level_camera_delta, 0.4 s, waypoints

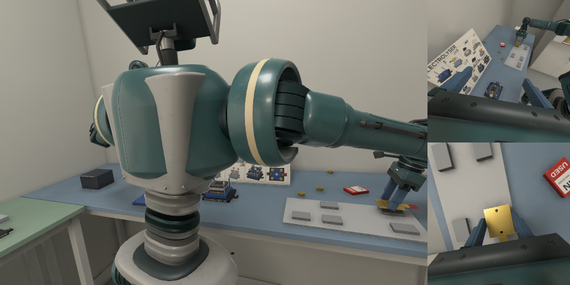R 536 373 653, -31 94 14, 38 -1 93, 55. L -100 -9 868, 83 56 0, -8 12 -99, 110. Base. Camera 419, -2 20 98, 100 8 0

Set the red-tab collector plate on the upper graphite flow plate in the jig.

R355464559500499501492 L500500500 B500500500
